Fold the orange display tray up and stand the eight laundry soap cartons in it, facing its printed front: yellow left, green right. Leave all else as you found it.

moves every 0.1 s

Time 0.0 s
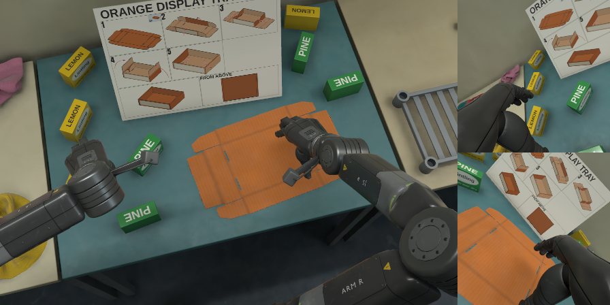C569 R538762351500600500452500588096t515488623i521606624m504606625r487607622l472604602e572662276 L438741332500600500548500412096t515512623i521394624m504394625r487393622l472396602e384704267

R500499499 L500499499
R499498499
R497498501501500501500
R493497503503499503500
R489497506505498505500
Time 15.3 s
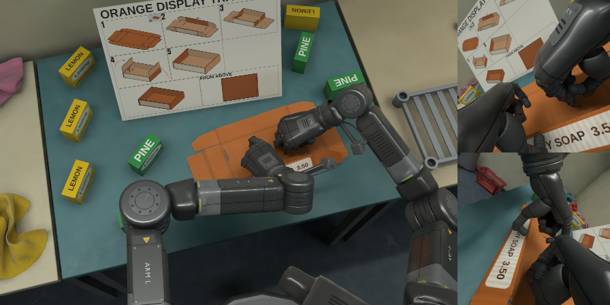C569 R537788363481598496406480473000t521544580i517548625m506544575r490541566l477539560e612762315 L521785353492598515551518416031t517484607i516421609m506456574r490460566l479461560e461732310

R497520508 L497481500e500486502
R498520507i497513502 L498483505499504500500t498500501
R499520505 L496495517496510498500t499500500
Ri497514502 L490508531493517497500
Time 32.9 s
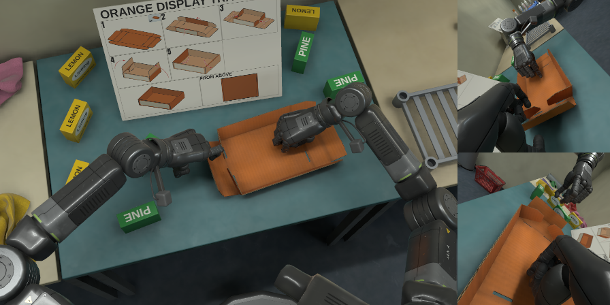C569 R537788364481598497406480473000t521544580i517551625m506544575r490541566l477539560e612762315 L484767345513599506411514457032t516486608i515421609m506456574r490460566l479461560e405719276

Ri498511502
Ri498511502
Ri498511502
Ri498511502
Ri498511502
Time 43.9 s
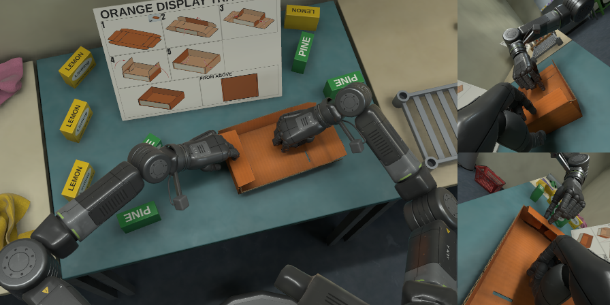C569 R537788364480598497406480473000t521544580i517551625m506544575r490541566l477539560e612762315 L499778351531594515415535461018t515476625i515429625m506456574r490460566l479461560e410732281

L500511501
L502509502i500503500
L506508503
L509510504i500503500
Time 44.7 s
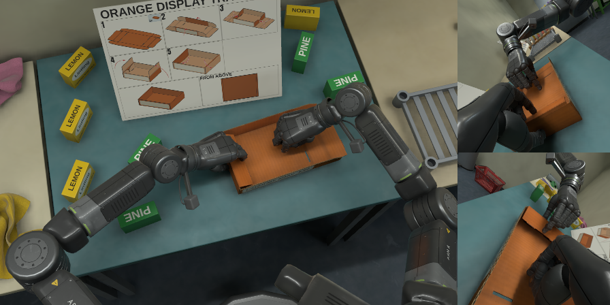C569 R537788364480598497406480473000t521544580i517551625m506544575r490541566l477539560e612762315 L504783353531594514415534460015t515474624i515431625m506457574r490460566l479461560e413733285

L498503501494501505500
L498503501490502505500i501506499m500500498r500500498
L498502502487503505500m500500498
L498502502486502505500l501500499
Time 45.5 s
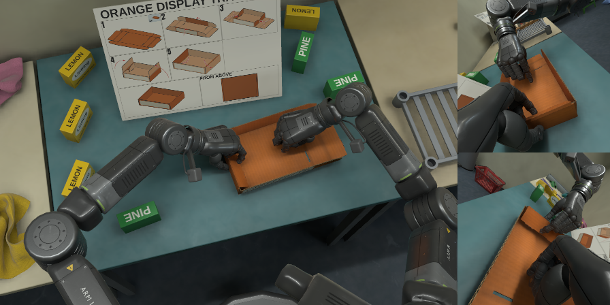C569 R537788364480598497406480473000t521544580i517551625m506544575r490541566l477539560e612762315 L503784353519597484410511458008t516468624i516433625m507456571r490460563l479461557e422730294

L498505501488501503500t500498499i500506498
L498507501490501502500e513499509
L498508500494500503500
L498509500497500503500i501505499
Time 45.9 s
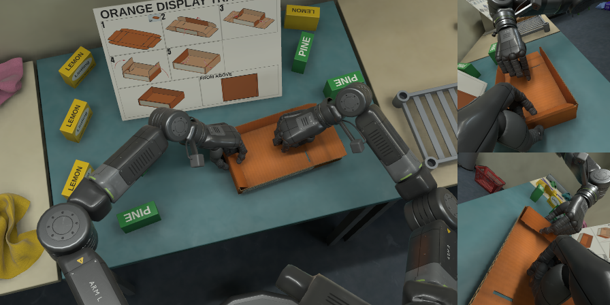C569 R537788364480598497406480473000t521544580i517551625m506544575r490541566l477539560e612762315 L503784353516595472409503458008t515468623i515433625m507457569r490460562l479461557e427728297

L497509499
hold
hold
Ri499510502 L497508499t500499500i500502500m500500501
Lm500500505r500500504l500500503
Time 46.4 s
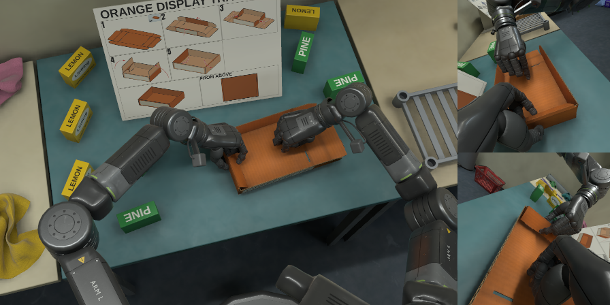C569 R537788364480598497406480473000t521544580i517551625m506544575r490541566l477539560e612762315 L503784353514595472409501458008t515468623i515433625m507457569r490460562l479461557e427728298

Lt500497500i500504500m500500504r500500503l500500502
Ri499509502 Lm499500503r500500502l500499500
Lt500496500i501506499m499500501r500499500
Lt500497499l500500499
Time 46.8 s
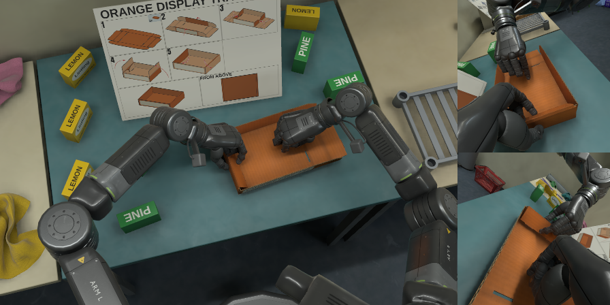C569 R537788364480598497406480473000t521544580i517551625m506544575r490541566l477539560e612762315 L503784353514595472409501458007t515467624i515434625m506457570r491459562l479460558e427728298

hold
L497509499
L497512499
L497515499
L497519499t500496499
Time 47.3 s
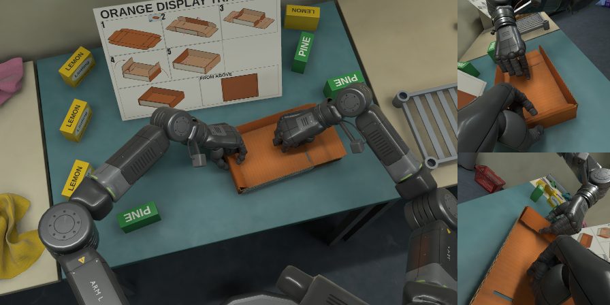C569 R537788364480598497406480473000t521544580i517551625m506544575r490541566l477539560e612762315 L503784353514595472409501458007t515467623i516434625m506457569r491459562l479461557e427728298

Ri499508501 L497523499t501494499i501506499m500500502l500500499
L496523499t501492498i501506498m500500502r499500501
L495523499t501491498i501506499
Lt500489497i500506498m500500503l501499499
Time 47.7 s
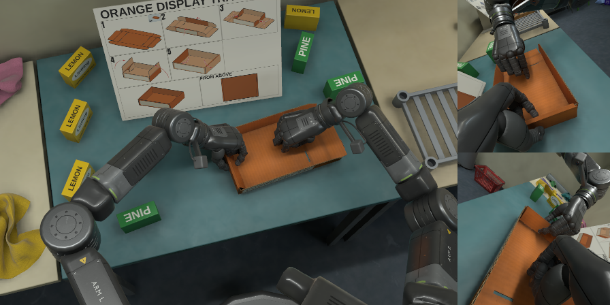C569 R537788364480598497406480474000t521544580i517552626m506544575r490541566l477539560e612762315 L503786353513596474409501459006t516469624i517440624m506456566r490458559l478461556e428729298

Lt500488497m500500503r500501502
Lt501486496i501506498
Ri499507501 Lt501485496i501506498m500501502l500500499
Lt501484495i501507498r500501502
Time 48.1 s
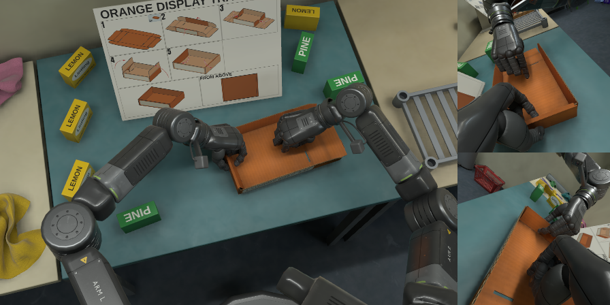C569 R537788364480598497406480474000t521544580i517551625m506544575r490541566l477539560e612762315 L504786353512596474409501459005t516469624i517443623m507455565r490458558l479460555e428729298

L494516498t500490498i500503499m500500502
L494506498t500498500i500499500m500500501r500500501l500500501
L494499498t500491498i500501500m499501508r500502507l501501504
L495499499t502478492i502515495m500502505r500502504l501501502
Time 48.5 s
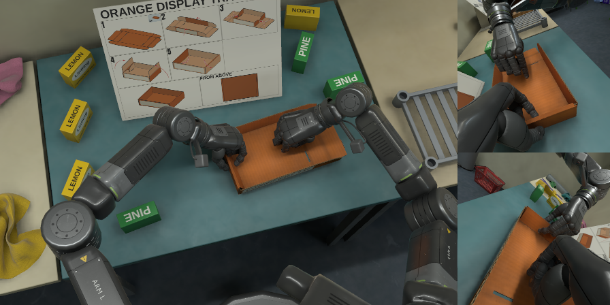C569 R537788364480598497406480473000t521544580i517551625m506544575r490541566l477539560e612762315 L503785353512595472409499459005t515468624i516441623m507455567r490458560l478460556e428728298

Ri499507501 Lt504467485i505528486m500501501r500501500l501500498
Lm500500497l501500497
Lt505467484i504520489m500500497r500500497
Lm500500497r500499498l500499498
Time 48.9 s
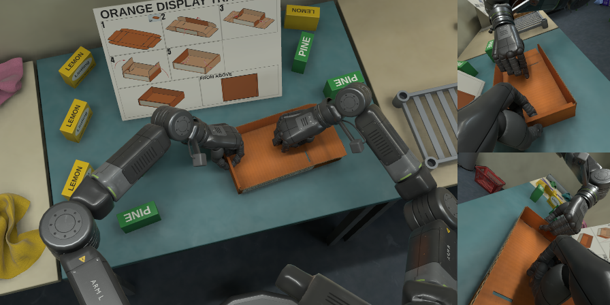C569 R537788364480598497406480473000t521544580i517550625m506544575r490541566l477539560e612762315 L503785353513595471409500459000t515464623i517449621m506455567r490458560l479461555e428728298

Li504521489m500500497r500499498l500500498
L498503500499499499500i504522488m500500497r499499498l500499498
L499504500r499500498l500499498
L499507500
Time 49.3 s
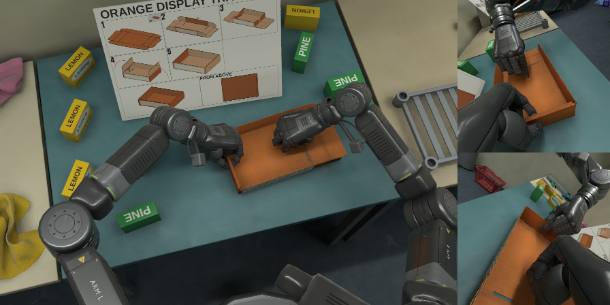C569 R537788364480598497406480473000t521544580i517550625m506544575r490541566l477539560e612762315 L502785352513595471409500458000t515462623i517448622m507455564r489456558l479459552e428728298

L499512500
L499519500
L499524500
Ri499508502 L498525499m500500499r500500499l500499499
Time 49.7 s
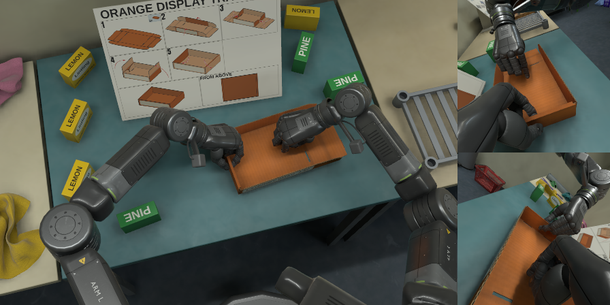C569 R537788364481598497406481473000t521544580i517550625m506544575r490541566l477539560e612762315 L503785353514595472409501459000t516464623i518449622m507455563r489456556l478459551e428729298

L498525499e501509500
Ri499509502
hold
hold
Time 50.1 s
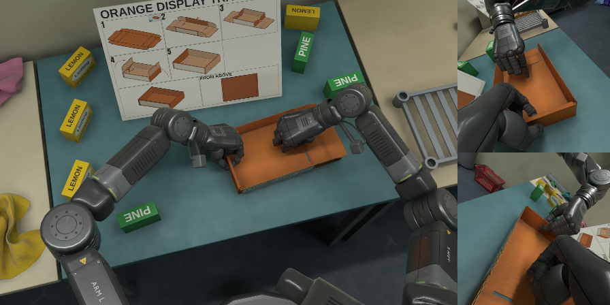C569 R537788364480598497406480474000t521544580i517551625m506544575r490541566l477539560e612762315 L503786353513595473409501459000t516464623i518450621m507455563r489456556l478458551e428729298

hold
Ri499508501 Lt502473489i502515493
Lt502478491i502511495
Lt501481493i500507497
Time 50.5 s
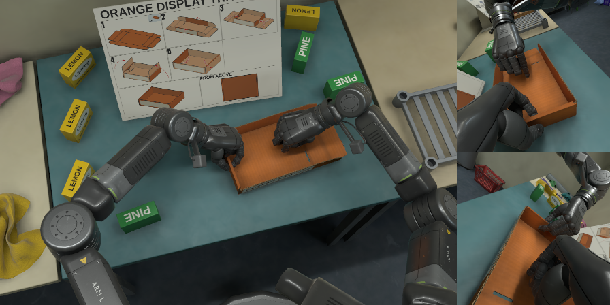C569 R537788364480598497406480474000t521544580i517551625m506544575r490541566l477539560e612762315 L503786353513595473409501459000t516465623i519450621m507455563r489456555l478458550e428729298

L497523499t501483495i499505498
Lt501485496i499503499
Lt500486496i500502500
L496522498i500501500
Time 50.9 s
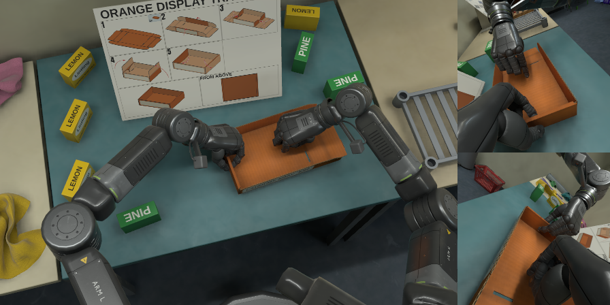C569 R537788364480598497406480474000t521544580i517551625m506544575r490541566l477539560e612762315 L503786353512596474409501459000t516467624i518450622m507455562r490456554l478458550e428729298

Lt500486496
Lt500487496i500500499
R500521497 L496519498t500493498i500501500r500500501
R499521500 L496516498t500499500i500500501r500500501
R499520501 L496513498t500501500i500499500r500500501
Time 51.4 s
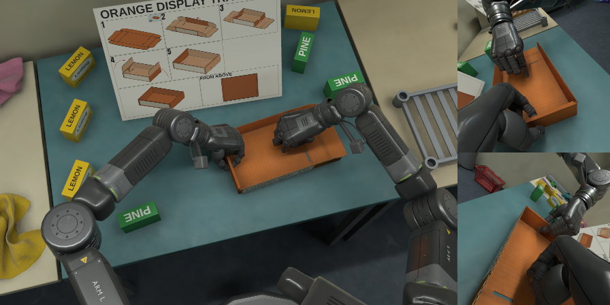C569 R537788364480598497406480473000t521544580i517551625m506544575r490541566l477539560e611762316 L503786353512596474409500459001t516468624i517449622m507455562r490456554l478458550e428729298

R500519501 L496510498t500501500i500498500r500500501
R500516500i499508501 L496506498t500502500i500497500
R500513500 L496502498t500502500i499496501
R500508500 L497497498499499500500t500508500i499488502m500500502r500502505l500501501
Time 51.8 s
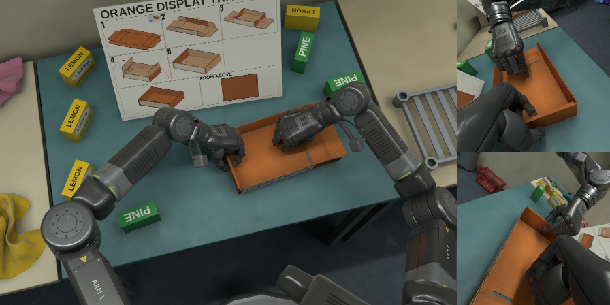C569 R537788364481598496406481473000t521544580i517551625m506544575r490541566l477539560e611762316 L503786353512595472409500459005t516470624i517446623m507455562r490456555l478458550e428729298

R500502500 L499491499503499501500t499511500i498482503m500501507r500505506l501502505
R500492500 L502484499508499503500i499484502m500501505r500502506l501501504
R499479499i499507501 L505476499512500504500i499490501m500501507r500501507l501501506e493476496
R500467498i500501500 L505472497513500505500t500502500i499495500m500500506
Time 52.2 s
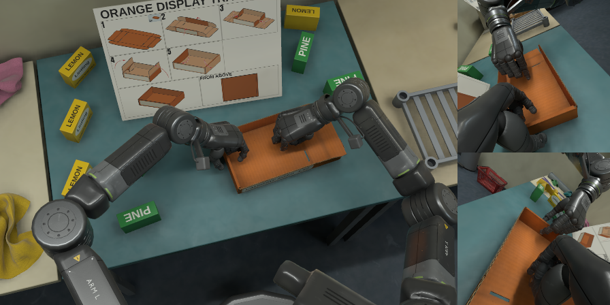C569 R537785365483598495405482473000t521544580i516553626m506544575r490541566l477539560e611760317 L503781353509598480409500458024t515481624i516428625m507456569r490460563l479460556e425723297

R501463497i500496499 L503474496512500505500r500500502l500501504
R500471498i500496499 L501483497508500503500r500500501
Ri500498499 L500492499
R499497500
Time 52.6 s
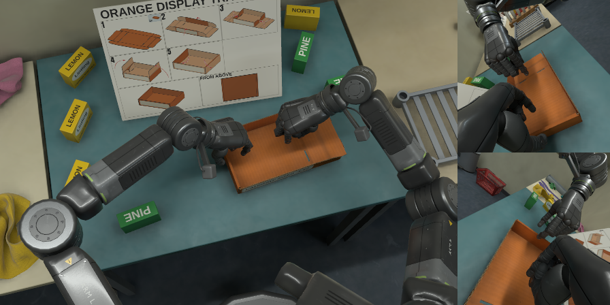C569 R537774364483599496405483473000t521544580i517549625m506544575r490541566l477539560e611756319 L504773353504600492409500458026t515482624i515425625m507456574r490460565l478461559e423716295

hold
hold
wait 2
R500501499
R500502499 L499501498
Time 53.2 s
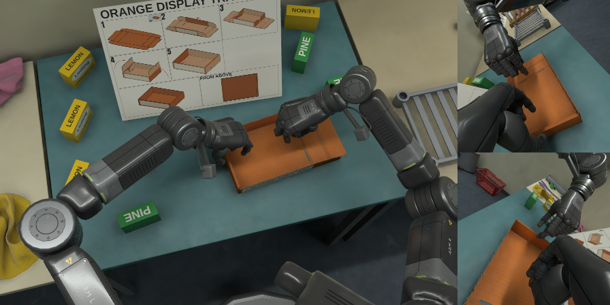C569 R537774364483598496405483473000t521544580i517548624m506544575r490541566l477539560e611756319 L504773353504600492409501459026t515482624i515425625m507456574r490460566l478461559e423716295

hold
hold
L500500498
hold
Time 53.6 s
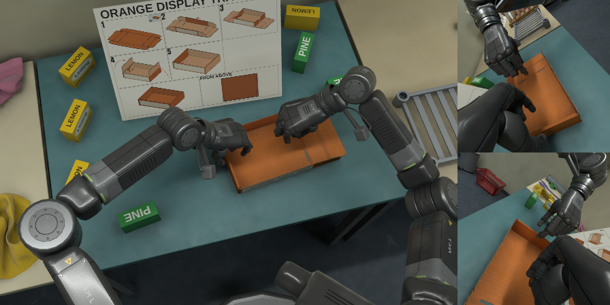C569 R537774364483598495405483473000t521544580i517548624m506544575r490541566l477539560e611756319 L504773353504600492409501459026t515482624i515425625m507456574r490460566l478461559e423716295

Li500499500
Lt513494500i500490500m499500505r500500501
Lt539475494i502470497m498493529r500501513l501501503
Lt551454479i505446483m497452551r497478546l497494527
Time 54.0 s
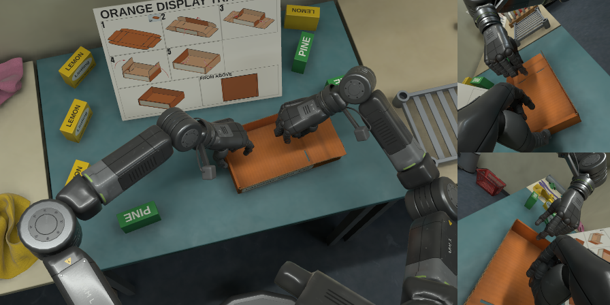C569 R537774364483598495405483473000t521544580i517548624m506544575r490541566l477539560e611756319 L504773353504600492409501459025t532474625i515412625m506457584r490461569l479461560e423716295

Lt538439462i510450478m498407533r492427549l488462544
Lt502437455i509467478m500406500r493397514l478426525
Lt486457468i507485486r496425489l484425497
Lt489482486l495460487
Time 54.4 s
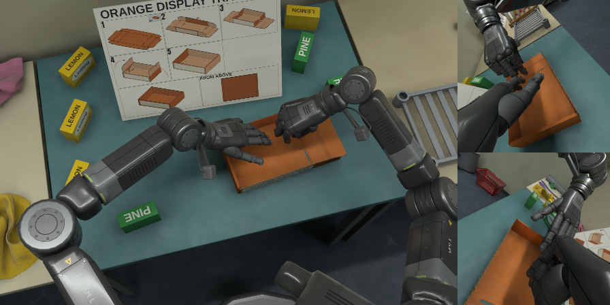C569 R537774364483598495405483473000t521544580i517548624m506544575r490541566l477539560e611756319 L504773353504600492409501459028t563401577i525361601m504356611r483366608l459393598e423716295

Lt496499500i498506506m500502501r500497497l499490493
Lt499514510i491535525m499534516r501518511l500506504
Lt490527514i490568529m500583505r504564513l506534513
Lt478539509i495578516m502591469r506591481l515569497
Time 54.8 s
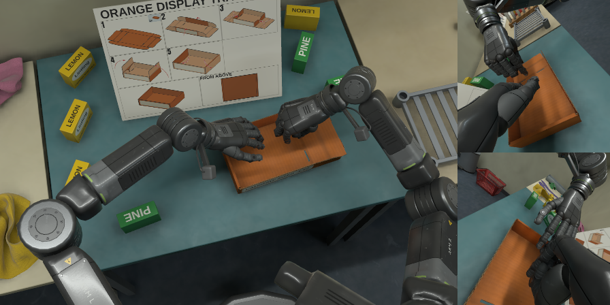C569 R537774364483598495405483473000t521544580i517548624m506544575r490541566l477539560e611756319 L504774353504600492409501459001t555411585i518393623m503396625r484389618l460395599e423716295

Lt468544496i500558502m503559452r506572450l517567468
Lt476531493i501527496m502520465r503532456l507540459
Li500509498r501505480l505509472
Lt493506498i500502499m500502494r500501493l503501492
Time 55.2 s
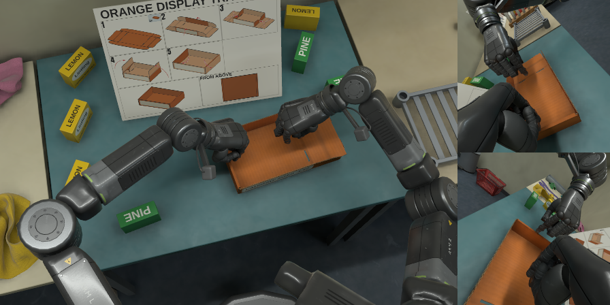C569 R537774364483598495405483473000t521544580i517548624m506544575r490541566l477539560e611756319 L504774353504600492409501459000t525453582i517450625m506456578r490461571l477462564e423716295

Lt497502499i500502500r500499495l501499496
Rt500500506i499507502 Lt498502499i500501500
Rt498493527i497525505
Rt496470542i498544502l501500499
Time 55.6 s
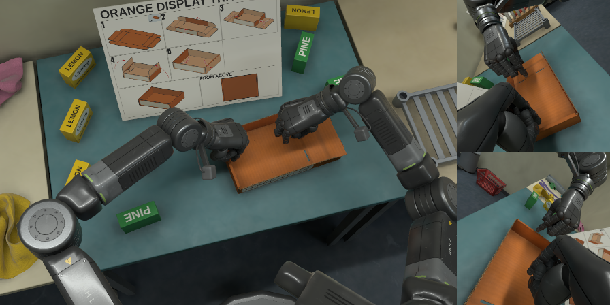C569 R537774364483598495405483473000t521544590i516558627m506544575r490541566l477539560e611756319 L504774353504600492409501459000t521456581i517452625m506457574r490460566l477461560e423716295

Rt495452535i499544498
Rt496452515i500533495
Rt498472501l501500500
Rt499487498
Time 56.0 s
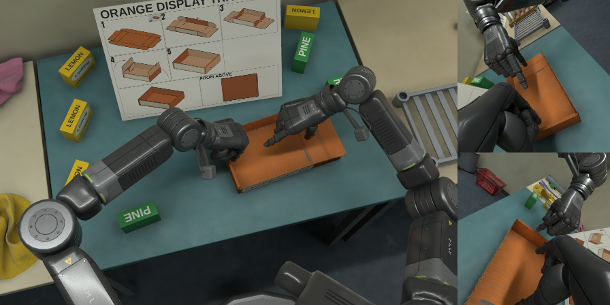C569 R537774364483598495405483473062t515495625i515602625m506544575r490541566l478539559e611756319 L504774353504600492409501459000t521456581i517452625m506457574r490460566l478461560e423716295

Ri501502499
hold
R501496501500501501500t500509501i500496501 L501499499501496500500
R503489508499503503500i499493501 L504500500502489500500
